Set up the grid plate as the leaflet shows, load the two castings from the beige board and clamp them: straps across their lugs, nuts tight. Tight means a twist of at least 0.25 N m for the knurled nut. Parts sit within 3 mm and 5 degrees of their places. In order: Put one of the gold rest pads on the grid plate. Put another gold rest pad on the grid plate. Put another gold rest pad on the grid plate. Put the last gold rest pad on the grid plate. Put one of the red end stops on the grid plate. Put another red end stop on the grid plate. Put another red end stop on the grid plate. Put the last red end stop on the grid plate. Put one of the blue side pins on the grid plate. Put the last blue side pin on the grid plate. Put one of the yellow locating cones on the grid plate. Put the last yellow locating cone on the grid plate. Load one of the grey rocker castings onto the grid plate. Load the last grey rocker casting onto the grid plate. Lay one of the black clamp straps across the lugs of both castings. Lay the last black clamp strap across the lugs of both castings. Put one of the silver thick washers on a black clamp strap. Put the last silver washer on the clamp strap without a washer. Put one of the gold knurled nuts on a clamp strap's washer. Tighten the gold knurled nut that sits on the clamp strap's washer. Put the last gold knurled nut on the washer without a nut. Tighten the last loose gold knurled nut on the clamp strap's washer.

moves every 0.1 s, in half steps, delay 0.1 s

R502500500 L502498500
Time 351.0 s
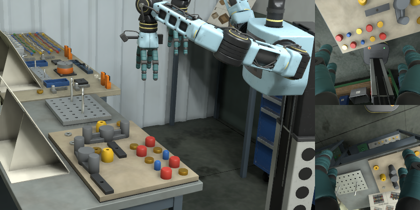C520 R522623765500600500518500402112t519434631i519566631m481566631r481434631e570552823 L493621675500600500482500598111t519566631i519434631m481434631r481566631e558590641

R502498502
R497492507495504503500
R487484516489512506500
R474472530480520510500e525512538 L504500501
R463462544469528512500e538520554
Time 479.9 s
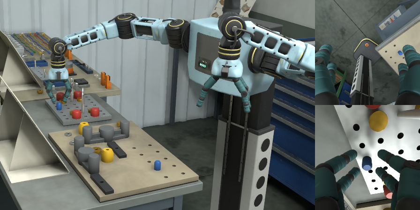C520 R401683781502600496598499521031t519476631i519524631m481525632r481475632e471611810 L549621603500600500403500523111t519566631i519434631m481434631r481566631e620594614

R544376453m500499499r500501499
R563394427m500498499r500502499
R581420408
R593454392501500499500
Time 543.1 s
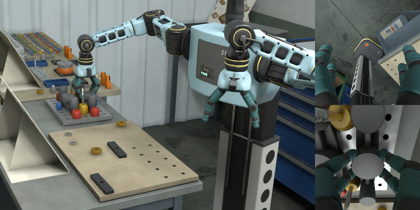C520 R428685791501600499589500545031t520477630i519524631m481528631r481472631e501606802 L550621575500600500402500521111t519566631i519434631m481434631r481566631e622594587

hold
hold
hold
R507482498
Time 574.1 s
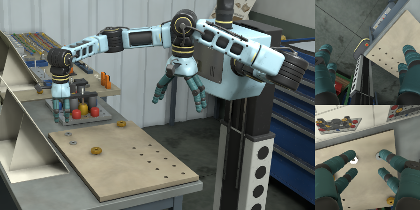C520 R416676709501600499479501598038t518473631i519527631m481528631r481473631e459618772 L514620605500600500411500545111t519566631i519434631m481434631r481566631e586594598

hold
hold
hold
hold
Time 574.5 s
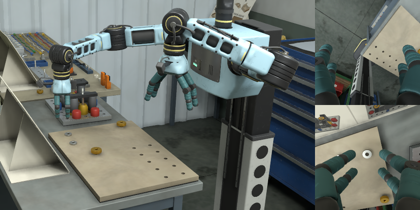C520 R416676711500600500481500598038t518473631i519527631m481528631r481473631e460618775 L512621605500600500411500547111t519566631i519434631m481434631r481566631e583594599

hold
hold
hold
hold
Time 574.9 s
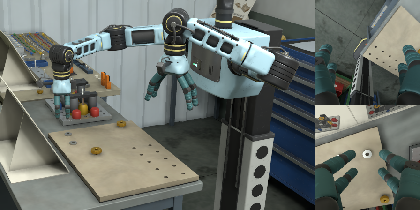C520 R416676712500600500481500598038t518473631i519527631m481528631r481473631e460618775 L512621606500600500411500547111t519566631i519434631m481434631r481566631e584594599

hold
R501510498
R501522498
R501544498
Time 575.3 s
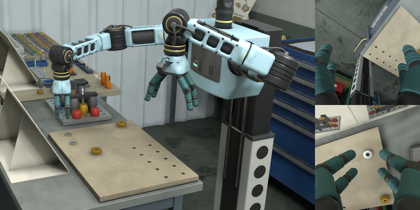C520 R416678711500600500481500598038t518473631i519527631m481528631r481473631e460619774 L512621606500600500411500547111t519566631i519434631m481434631r481566631e584594599

R502560501
R502562501
R502552501
R502534501
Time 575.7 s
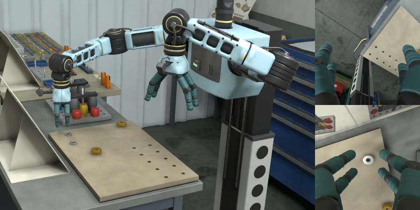C520 R416687711501600500481500598038t518473631i519527631m481528631r481473631e461622773 L512621606500600500411500547111t519566631i519434631m481434631r481566631e584594599

hold
hold
hold
hold
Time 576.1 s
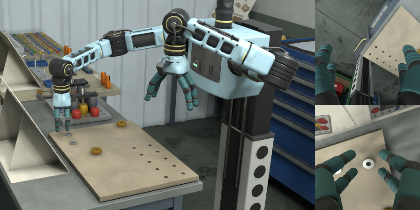C520 R416689711500600500481500598038t518473631i519527631m481528631r481473631e461623773 L512621606500600500411500547111t519566631i519434631m481434631r481566631e584594599

Rr500499500
Rt500494502i500506502m500505502r500494502
Rt500482503i500518503m500518503r500481503
Rt500472502i500530501m500530501r500469501
Rt500469498i500532498m500532498r500468498
Rt500478497i500523497m500523497r500477497
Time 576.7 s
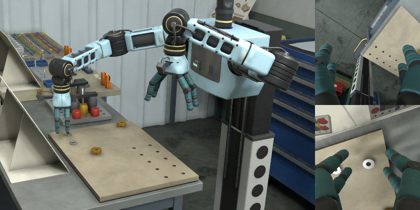C520 R416689711500600500481500598082t518450634i519548634m481549634r481451634e461623773 L512621606500600500411500547111t519566631i519434631m481434631r481566631e584594599

hold
hold
hold
R503502504t500506500i500495500m500495500r500505500
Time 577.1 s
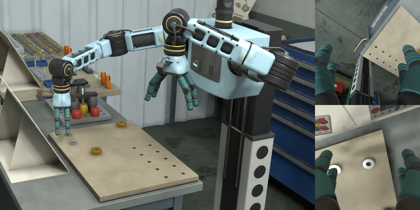C520 R416689711500600500481500598112t518434631i519565632m481565631r481434631e461623773 L512621606500600500411500547111t519566631i519434631m481434631r481566631e584594599

R503504504t500512500i500489500m500489500r500512500
R503506504t500512500i500489500m500489500
R503508504t500511499i500490499m500490499r500510499
R504510502t500511499i500490499m500490499r500510499
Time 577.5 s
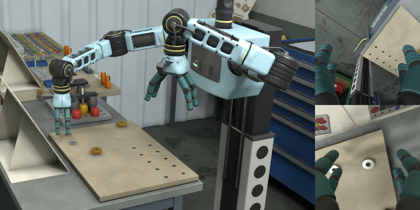C520 R416690711500600500481500598090t518448631i519554632m481554632r481446631e461624773 L512621606500600500411500547111t519566631i519434631m481434631r481566631e584594599

R504512502t500512493i500490498m500490498r500511497
R504514502t500514486i500489491m500489491r500512490
R503516504t500516483i500486485m500486485r500516484
R504518505t500513487i500484483m500484483r500515484
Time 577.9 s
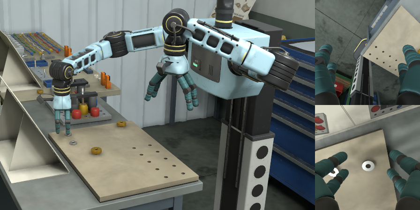C520 R416692711500600500481500598057t519466618i519539624m481539624r481462623e461624773 L512621606500600500411500547111t519566631i519434631m481434631r481566631e584594599

R504522505t500505495i500487487m500487487r500512488
R504530505t500503497i500494494m500495494r500505495
R503536504500498500500i500497497m500497497r500503497
R502538501t500501500i500499500m500499500r500501500
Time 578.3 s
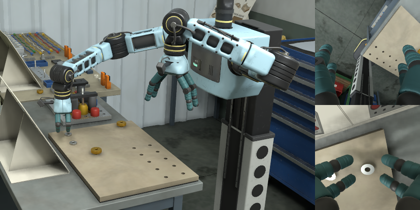C520 R417696712501600500481500598038t518473612i519527613m481528613r481473612e462626773 L512621606500600500411500547111t519566631i519434631m481434631r481566631e584594599

R502534501t500502499i500496498m500495498r500504498
R502524501t500500499i500500499m500499500r500501500
Rt500502499i500497499m500497499r500503499
Rt500499500i500501500m500502500r500498500
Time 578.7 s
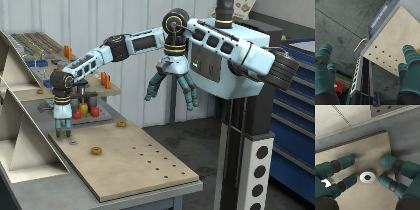C520 R417701712501600500480500598035t519475610i519525611m481525612r481475611e462628771 L512621606500600500411500547111t519566631i519434631m481434631r481566631e584594599

Rt500501500i500498499m500498499r500501499
Rt500503498i500495497m500496497r500504497
Rt500504498i500494497m500494497r500506497
Rt500503499i500498499m500499499r500502499
Rt500505500i500495500m500495500r500505500
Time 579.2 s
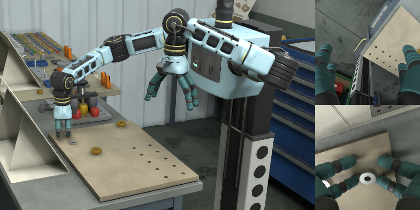C520 R417701712501600500480500598026t518478609i519521609m481521609r481479609e462628771 L512621606500600500411500547111t519566631i519434631m481434631r481566631e584594599

Rm500495500
Rt500505500i500495500r500505500
Rt500505500i500495500m500501500r500499500
Rt500501500i500499500m500499500r500501500
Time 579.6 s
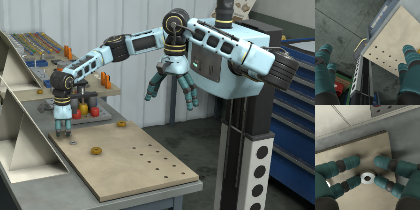C520 R417701712501600500480500598015t518484609i519515609m481518609r481482609e462628771 L512621606500600500411500547111t519566631i519434631m481434631r481566631e584594599

Rt500500499i500498498m500496498r500503498
Rt500500499i500498498m500495498r500505498
Rt500501499m500495498
Rt500502499i500497499m500495498r500505498
Rt500502499i500497499
Rt500502499m500494497r500506497
Ri500497499m500493497r500507497
Ri500498499
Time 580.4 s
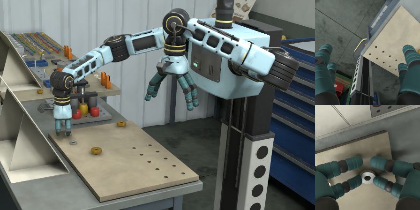C520 R417701712501600500480500598007t518487607i519510606m481517609r481484609e462628771 L512621606500600500411500547111t519566631i519434631m481434631r481566631e584594599

Rt500501500
hold
Rm500493496
hold
R503500504
R503490504
R503476504
R501456507r500507496
